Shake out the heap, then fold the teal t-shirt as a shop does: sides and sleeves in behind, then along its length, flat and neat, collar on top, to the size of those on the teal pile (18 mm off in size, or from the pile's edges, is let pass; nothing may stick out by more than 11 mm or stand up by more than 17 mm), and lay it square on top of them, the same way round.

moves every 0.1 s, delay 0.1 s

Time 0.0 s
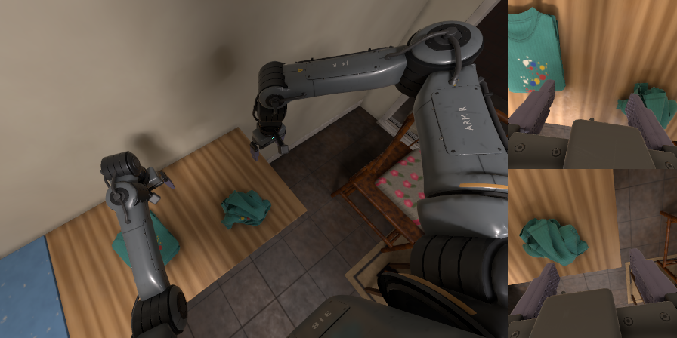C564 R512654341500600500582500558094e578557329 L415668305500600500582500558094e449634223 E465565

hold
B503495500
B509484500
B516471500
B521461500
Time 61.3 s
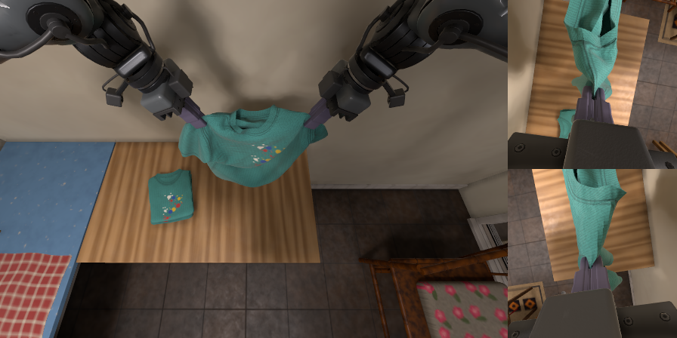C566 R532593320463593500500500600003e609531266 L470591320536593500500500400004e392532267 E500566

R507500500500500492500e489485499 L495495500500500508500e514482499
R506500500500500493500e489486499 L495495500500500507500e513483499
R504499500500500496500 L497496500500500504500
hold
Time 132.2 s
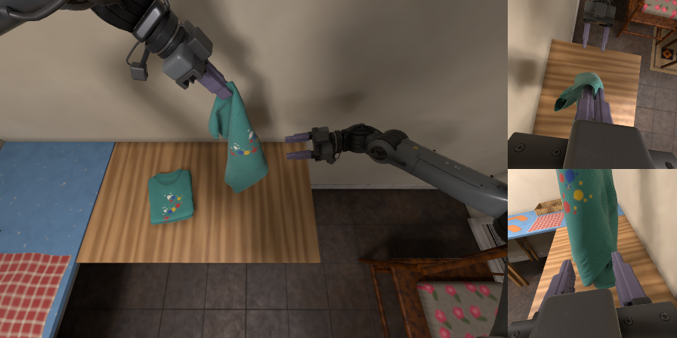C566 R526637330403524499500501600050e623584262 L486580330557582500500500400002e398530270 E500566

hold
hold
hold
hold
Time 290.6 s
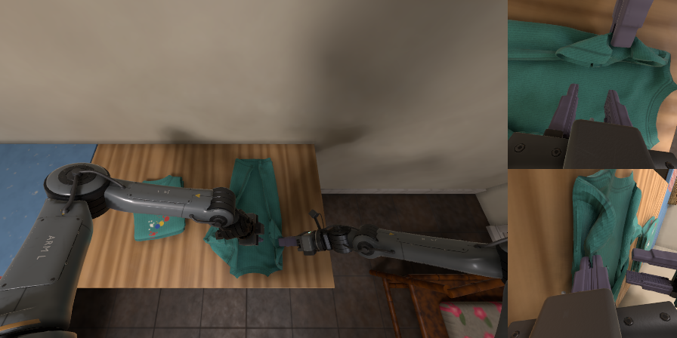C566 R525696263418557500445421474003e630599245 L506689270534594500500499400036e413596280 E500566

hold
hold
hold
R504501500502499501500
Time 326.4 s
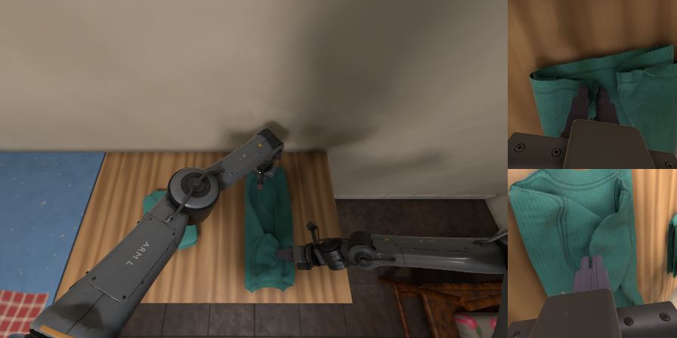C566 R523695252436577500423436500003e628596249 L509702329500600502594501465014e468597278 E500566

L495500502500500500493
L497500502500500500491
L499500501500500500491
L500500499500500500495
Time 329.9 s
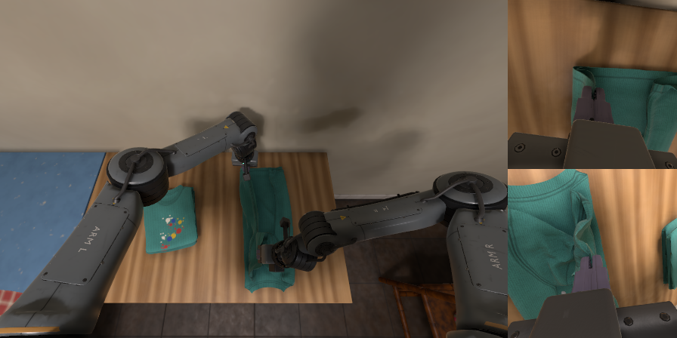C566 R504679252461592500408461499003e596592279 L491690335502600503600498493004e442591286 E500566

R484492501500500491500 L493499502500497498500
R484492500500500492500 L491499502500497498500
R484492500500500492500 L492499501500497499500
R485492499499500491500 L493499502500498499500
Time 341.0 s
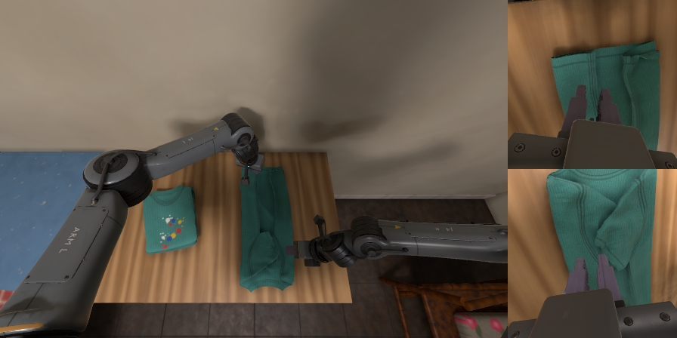C566 R532685255456590500410456500016e629585253 L499681329514599508593490464018e430591285 E500566

R506490504 L488485490501516498500e475487500
R504494502 L493491494501509499500
L498497498
hold
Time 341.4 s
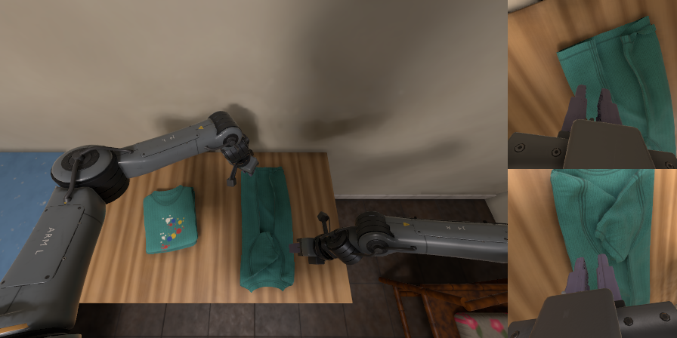C566 R534682256457591500409457500016e631583252 L495677326517598507586489450018e423588285 E500566

hold
hold
R500500500
B498496500
B493485500
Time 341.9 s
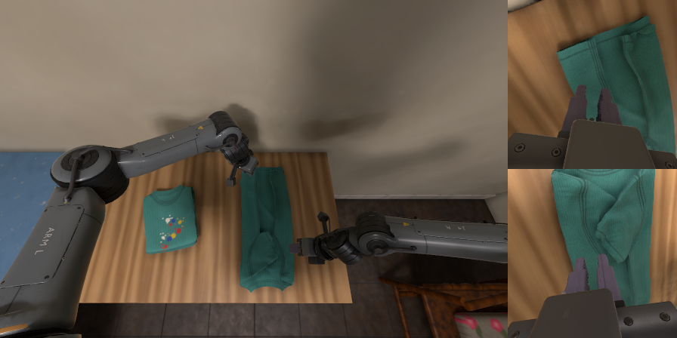C566 R534682257457591500409457500016e631583252 L495677326517598507586489450018e423588285 E500566

B488474500
L504501498 B486471500
B489478500
R498500501500500500500
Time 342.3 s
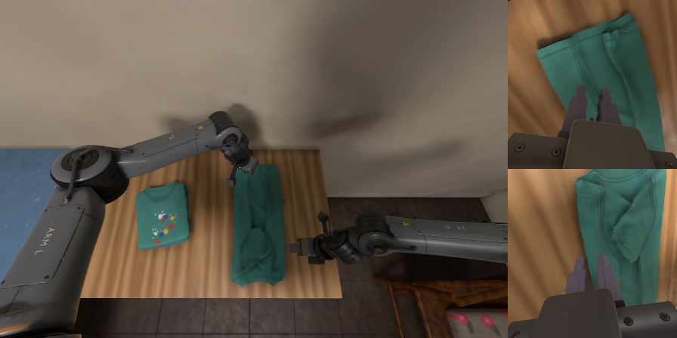C566 R535682256458591500409458500016e631583252 L496677326518598507586488451018e424588285 E500566

hold
hold
hold
R501500499
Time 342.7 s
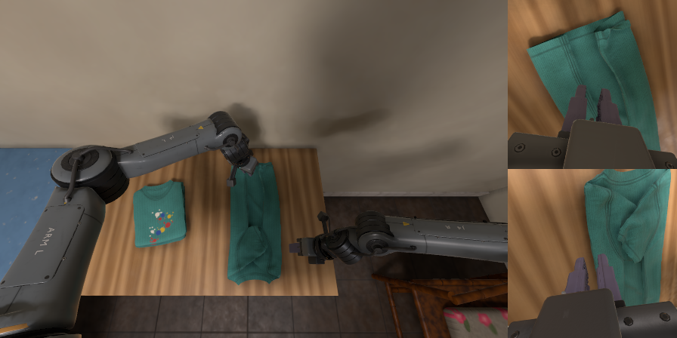C566 R534682257458591500409458500016e630583253 L495677326517598507586489451018e423588285 E500566

hold
hold
hold
R491502499500500497540 L496501499500506501512
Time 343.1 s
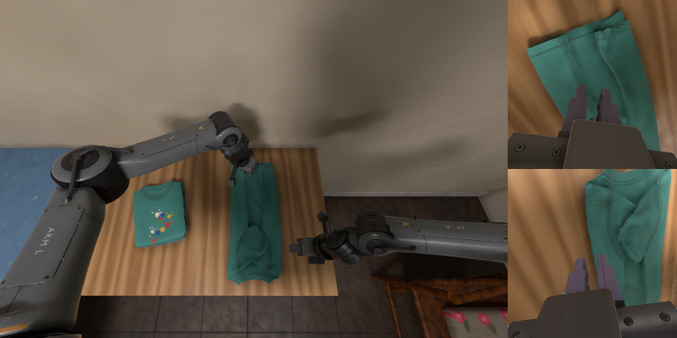C566 R534682257458591500409458500016e630583253 L495677326517598507586489451018e423588285 E500566

R481503499500500493540 L493501499501513502500
R476503499500500492540 L490501500501515502500
R478504499500500492540 L491502499500515502500
R479504498500500492540 L492502498500515502500
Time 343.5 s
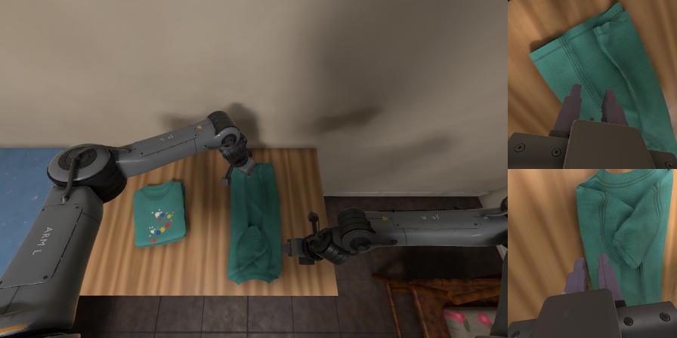C566 R526683256467594500406467500031e616587268 L492678326516599505576491435030e422586286 E500566

R478503499500500492540 L492501498501515502500
R478504499500500492540 L491501499501515502500
R479504498500500492527e449503525 L491502498500515502500
R479504498500500492500e449503521 L492502498500515502500
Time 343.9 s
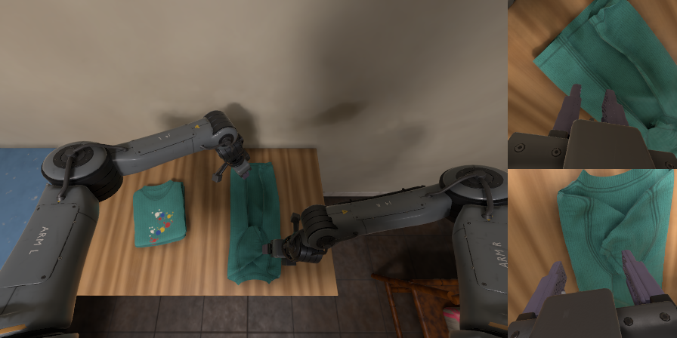C566 R517685255478598500402478500089e595589280 L488679325514599502559494419030e421584286 E500566

R479504499500500492500e450502517 L492502499501515502500
R479503498500500492500 L491501499501515501500
R480503498500500492500 L491502499500515501500
R485507497500500494500 L493504499500515502500
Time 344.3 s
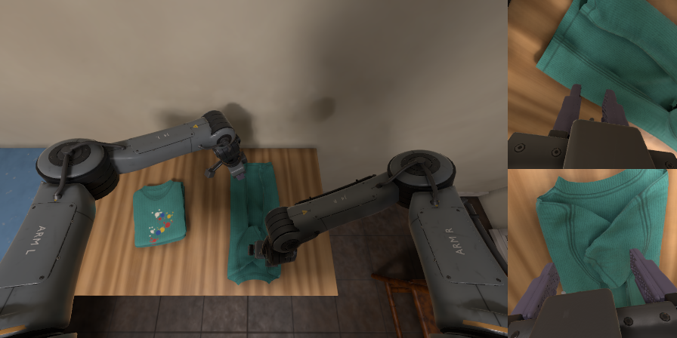C566 R507687255491600500400491500094e573591286 L484679324512599500538496408030e420582286 E500566

R492511497500500496500 L496505499499515501500
R495512497500500497500 L497505499498515500500
R494512497500500497500 L497505499498515500500e505495501
R494512497500500497500 L496505499499515500500
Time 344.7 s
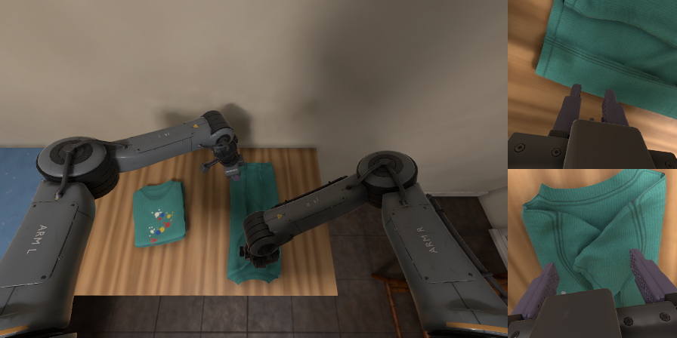C566 R503691253497600500400497500094e564594285 L482681324510599496516494401030e423581287 E500566

R495511497500500498500 L497505500499514500500
R497507498 L498503500499508500500
hold
hold
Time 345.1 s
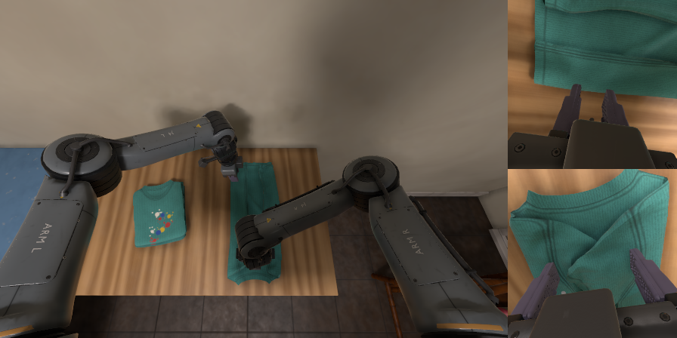C566 R501695252500600500400500500094e561597285 L481683324509599493500493400030e424581287 E500566

hold
R500508500500499499500
R500516500
R499515500
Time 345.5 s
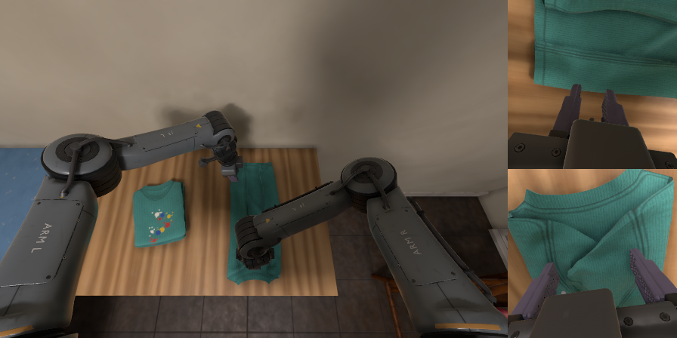C566 R501699252500600500400500499094e560599284 L481683324509599493500493400030e424581287 E500566

R500510500
R500505500
hold
hold
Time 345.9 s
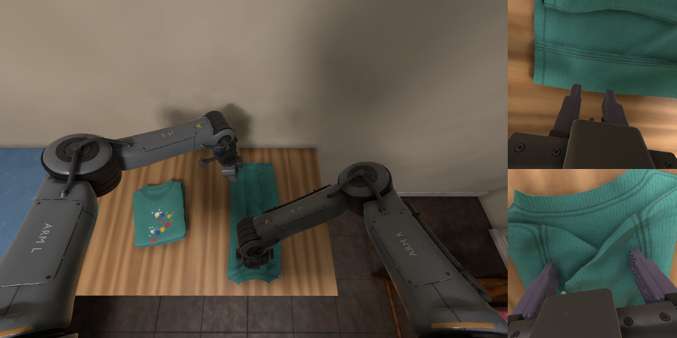C566 R501702252500600500400500499094e560600283 L481683324509599493500493400030e424581287 E500566

R500500497
R500500493
R500501491
R500501492
R500500492500501500500
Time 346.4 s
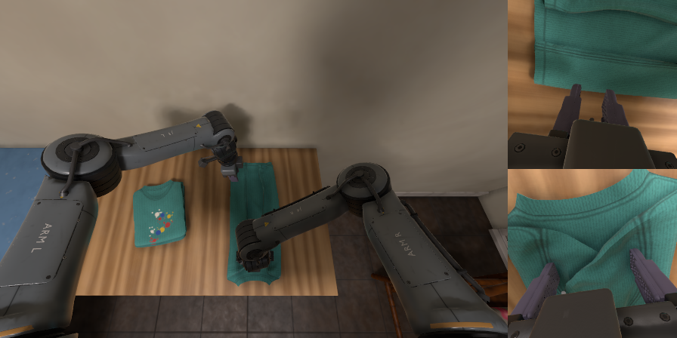C566 R501702250500600500400500499094e559601283 L481683324509599493500493400030e424581287 E500566

R500500492
hold
hold
hold
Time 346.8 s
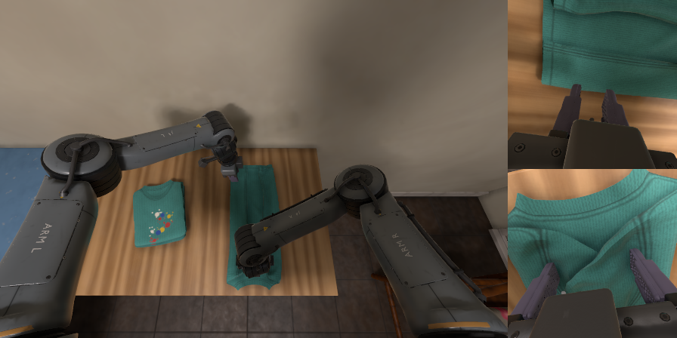C566 R501702247500600500400500500094e558602282 L481683324509599493500493400030e424581287 E500566

hold
hold
R500500495
R500500490
R500500488
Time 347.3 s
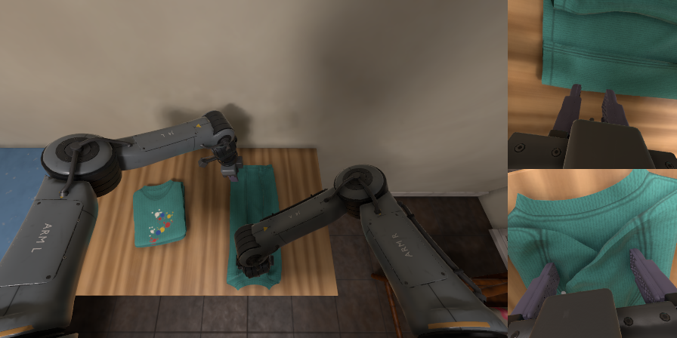C566 R501702246500600500400500500094e558603282 L481683324509599493500493400030e424581287 E500566

R500500489
R500501488
R500501488
R500500488
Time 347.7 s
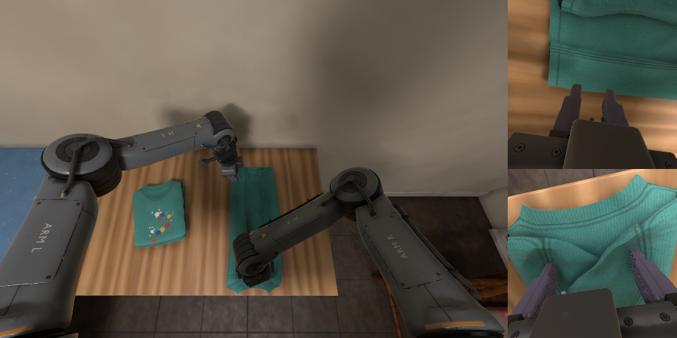C566 R501702241500600500400500500094e556605281 L481683324509599493500493400030e424581287 E500566

R500500489
R500500489
R500500489
R500500488
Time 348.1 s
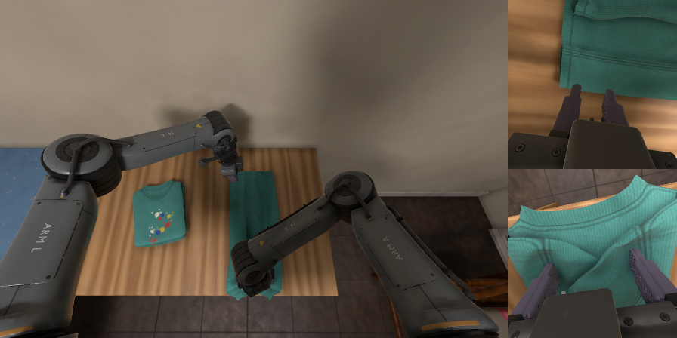C566 R501702236500600500400500500094e554606280 L481683324509599493500493400030e424581287 E500566

R500500489
R500500494500499500500
hold
hold
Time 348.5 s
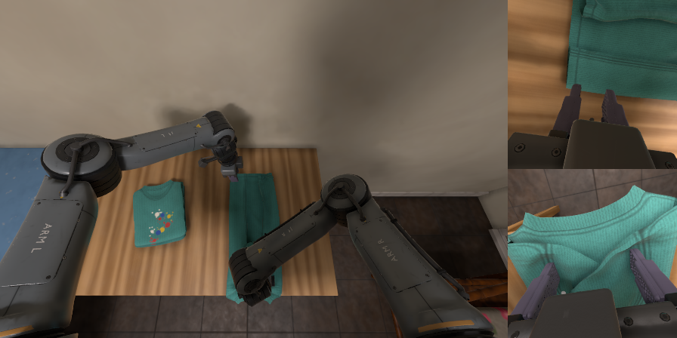C566 R501701232500600500400500499094e553607279 L481683324509599493500493400030e424581287 E500566

hold
R500501499
R499502497499501501500
R499502494
R500501493500500500500
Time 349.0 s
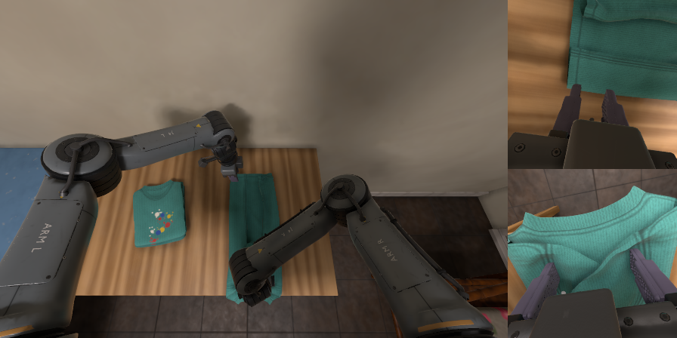C566 R501702232499600500400499500094e553608278 L481683324509599493500493400030e424581287 E500566

R500500492
R500500491
R500501492
R500501493e494500499
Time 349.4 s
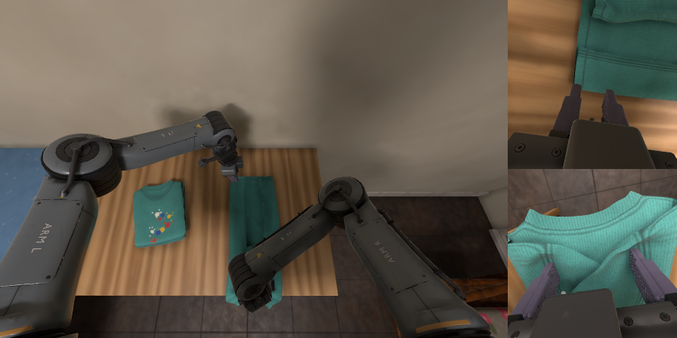C566 R501702228500600500400500500094e551610277 L481683324509599493500493400030e424581287 E500566

R500500495
hold
hold
hold
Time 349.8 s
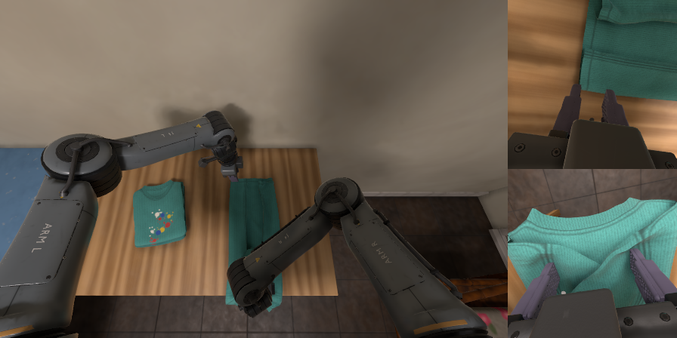C566 R501702227500600500400500500094e550609277 L481683324509599493500493400030e424581287 E500566

R501491502
R502482503e495483508
R502478504e489474511
R501480504e488472511
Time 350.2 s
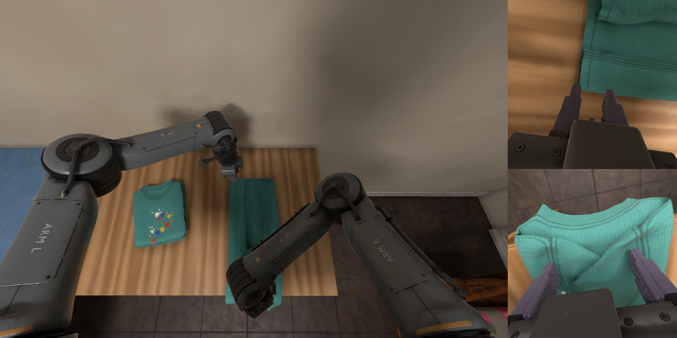C566 R502695228500600500400500500094e547603281 L481683324509599493500493400030e424581287 E500566

R501488502
R500496501500500499500
hold
R500500500
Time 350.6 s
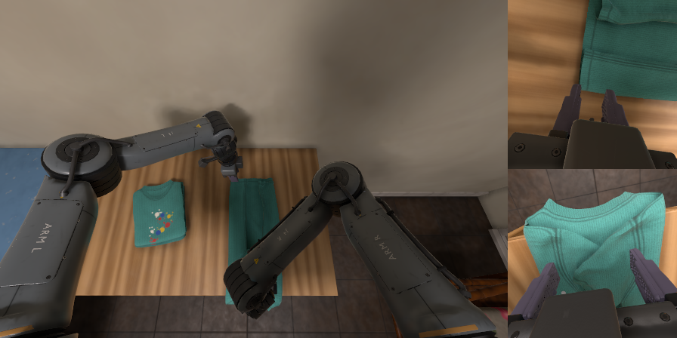C566 R502692228500600500400500500094e545598282 L481683324509599493500493400030e424581287 E500566

R500500500500500500460 L500500500500500500504
R503498509500504501460
R506494523500511502460
R509491533499515502500
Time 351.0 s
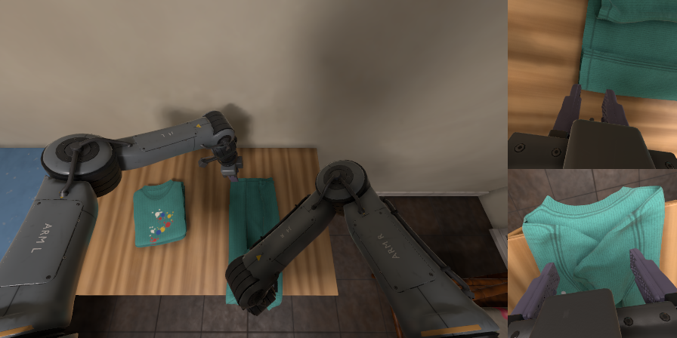C566 R503691233499600500400499508088e551596284 L481683324509599493500493400032e424581287 E500566

R509490535499516502460
R509491535499516502460
R509491534500515502500
R509491534500515501500
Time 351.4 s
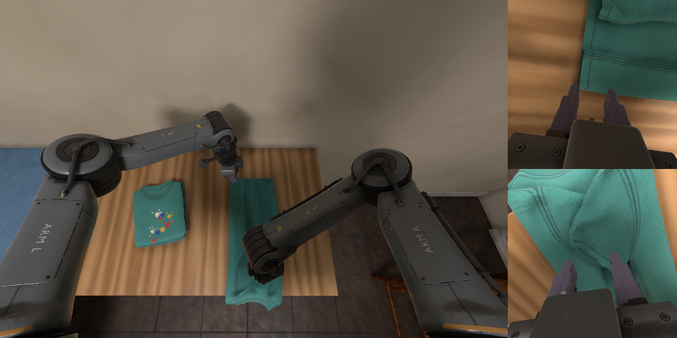C566 R507687249496600499405496532034e567590286 L481683324509599493500493400034e424581287 E500566

R509491534499516502500e529483501
R509491535499516502500e528483500
R509490535499515502500e527489497
R509491534500515502500e525491496
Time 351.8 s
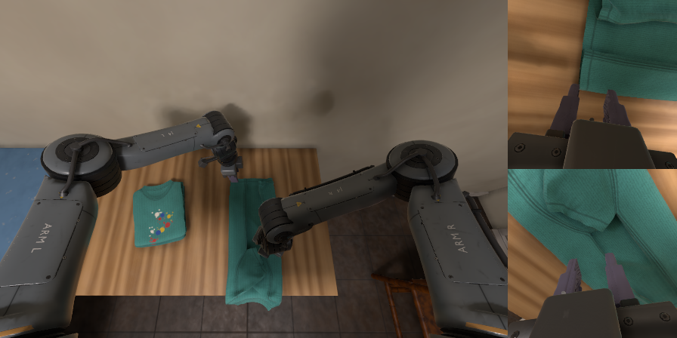C566 R511682264493600499416494554034e580584286 L481683324509599493500493400034e424581287 E500566

R509491534500516502500
R506495534499516501500 L500501501
R504503533497515499500 L500504501499500501500
R501507532496515498500 L499505501
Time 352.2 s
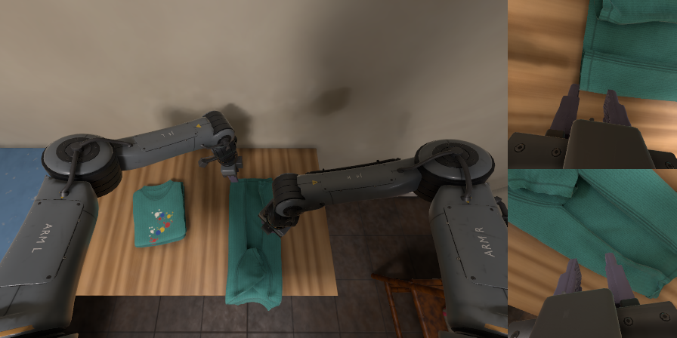C566 R514681279492600499431495573034e587582285 L481684324509599492500492400034e425581287 E500566

R501507532497515498500 L500505501499501501500
R500507532497515499500 L499505501
R501507532497515498500 L500505501499500501500
R501507532497515498500 L499505501
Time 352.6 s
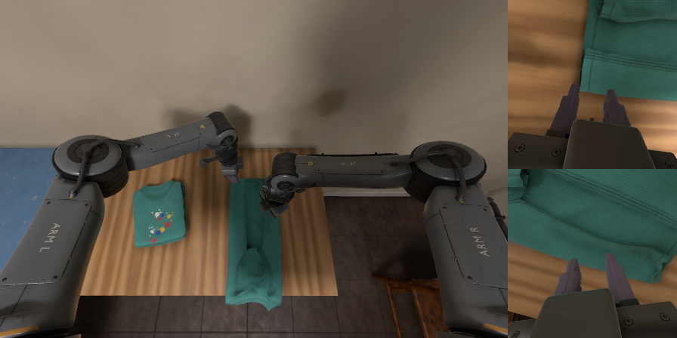C566 R514684294494600495450501587034e584583285 L481686325507599491499491400034e428582287 E500566

R501507533497515498500e487501503 L499505501499500501500
R501507533497515498500 L499505501498500501500
R501507533497515499500 L500504502
R501507532497515499500 L500504501499500501500
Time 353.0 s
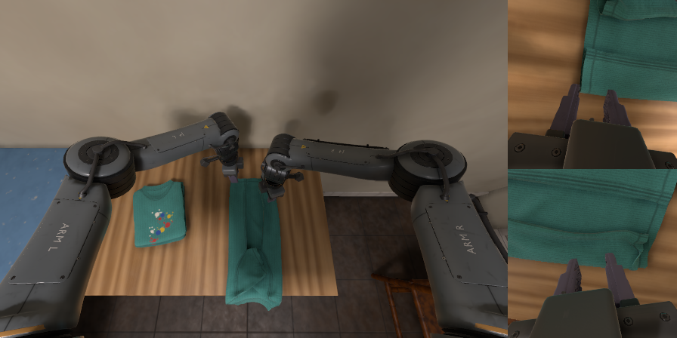C566 R515687309495599491472507596034e577585287 L481688325506599489499489401034e431584287 E500566

R500507532497514498500 L500505501
R500507533497515498500 L499505501499500501500
R501507532497515498500 L499505501
R501506523498511499500 L500504501499500500500
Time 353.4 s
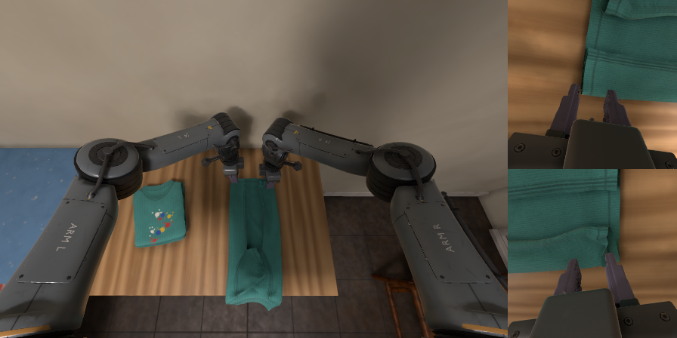C566 R515690323495599487495513599034e566588287 L481690326505599487499487401034e434585287 E500566

R500502511
hold
R501500500
hold
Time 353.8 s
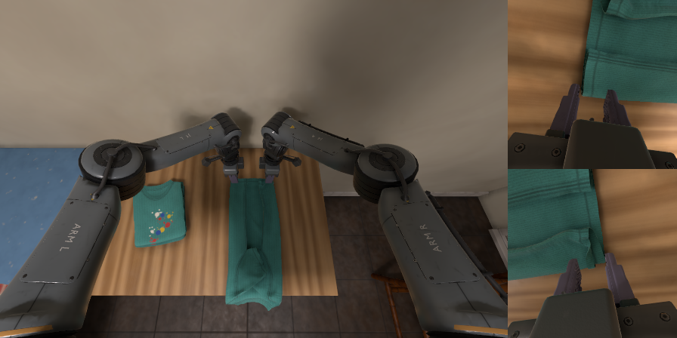C566 R515691326495599487499513599034e563589287 L481691326505599486500486401034e434586287 E500566

R500505500 L500505499
R500513500 L500512499
R500518499499500500500 L500517498
R500518499 L500518498
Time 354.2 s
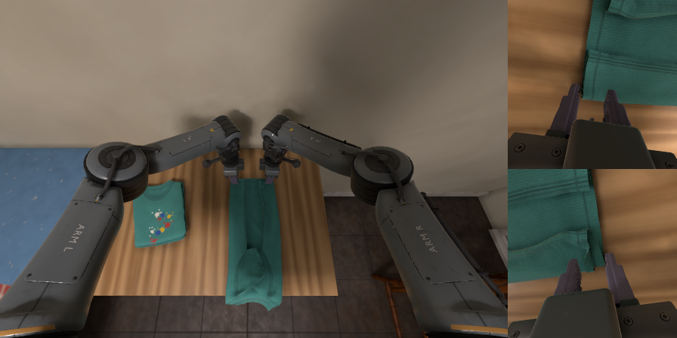C566 R515696326495599486499514599034e560592286 L481696325505599486499486401034e436588287 E500566

R500517500 L500518498
R500517500 L500517499
R500512501 L500512500
hold
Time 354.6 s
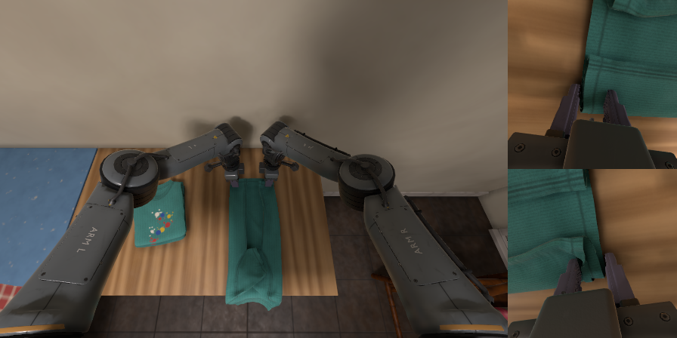C566 R515702326495599486499514599034e556596285 L481702325505599486499486401033e439593285 E500566

R500502500
hold
R500502500500500500482 L500502500500500500483
R500502497 L500502498
R500502493 L500502493
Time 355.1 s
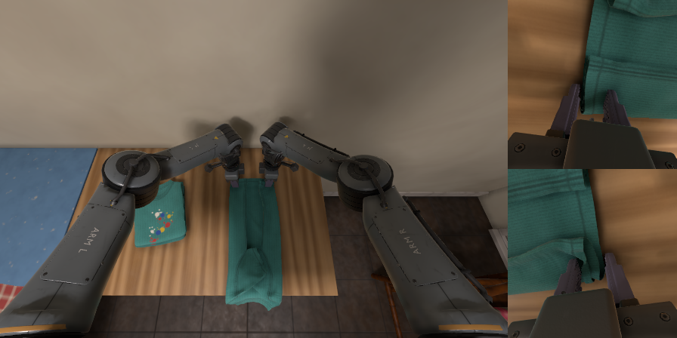C566 R515702326495599486499514599034e557596285 L481702325505599486500486401034e439593285 E500566

R500502492 L500502492
L500501495
L500501498499500500497
hold
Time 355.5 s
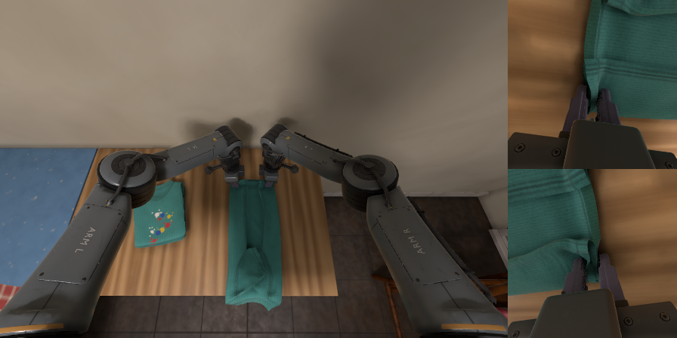C566 R515702324495599486499514599016e559596285 L481702323505599486499486401014e437593285 E500566

hold
hold
hold
R501501496500500500484 L500501496501501500486
R501501494 L500501494
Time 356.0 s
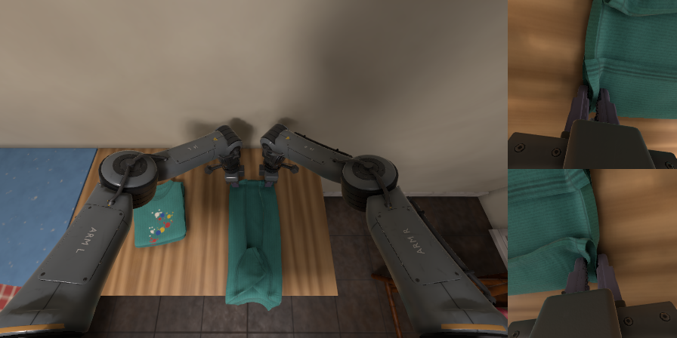C566 R515702323495599486499514599016e559596285 L481702322505599486499486401008e437593285 E500566

R500501495 L500501495500500500500
hold
hold
hold
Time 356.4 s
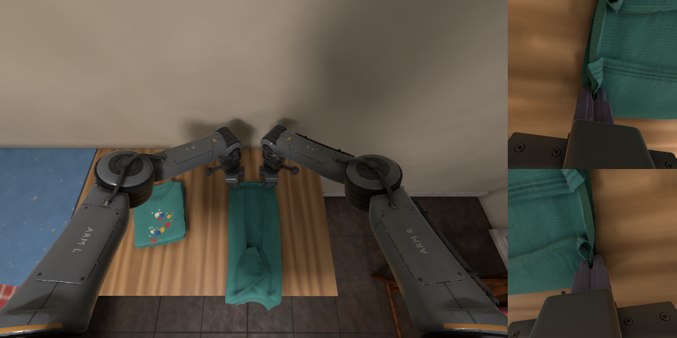C566 R515702322495599486499514599004e560596285 L481702321505599486499486401004e436593285 E500566

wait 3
R500495496502500500500 L499494496501499499500
R500488493503501500500 L499487493
R500484492502501501500e520488504 L499483492502499500500
R500483492502500501500 L501482493503499500500e483486502
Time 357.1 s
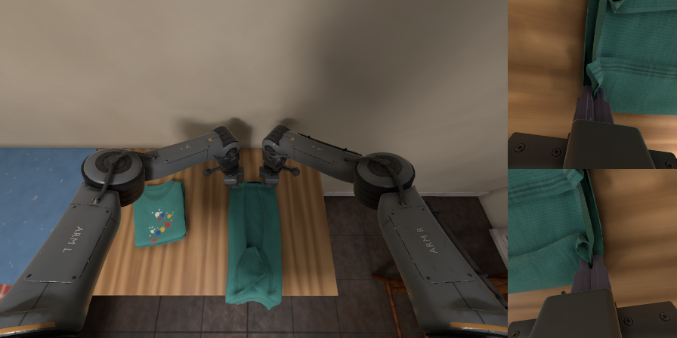C566 R515698320495599489500511599004e567592286 L480697319505599488500488401004e429590286 E500566

R500483490503500500500 L500483490502500499500
R500484486503500500500 L500484486502500499500
R500484484502500501500 L500485484503500499500
R500484484502500501500 L500484484503500499500
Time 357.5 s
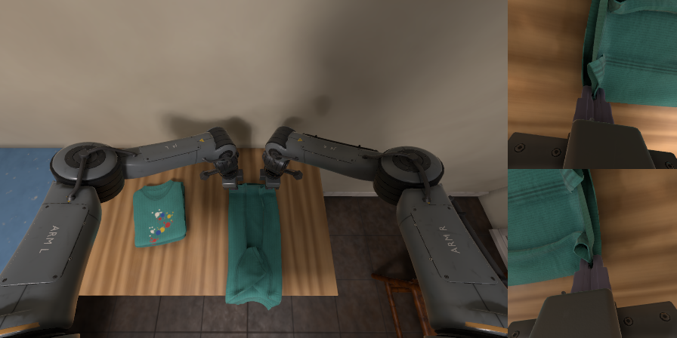C566 R515690314494600493500507600004e576588286 L481690313507600493500493400004e421585286 E500566

R500484485503500501500 L500484484503500499500
R500485486503500501500 L500486485502500500500
R500491491 L500492491501500500500
L500497498
